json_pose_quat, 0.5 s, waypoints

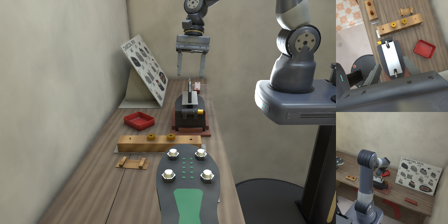R 438 91 193, 9 39 -92, 100 -2 9, 64. Base. Camera 452 925 412, 7 -91 -40, -100 -7 -4
{"arm": {"position": [0.438, 0.091, 0.193], "rotation": [0.107, -0.694, -0.690, -0.174], "gripper": 0.064}, "base": [0.000, 0.000, 0.000]}

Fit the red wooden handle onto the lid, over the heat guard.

{"arm": {"position": [0.426, -0.062, 0.146], "rotation": [-0.126, -0.710, -0.685, -0.105]}}
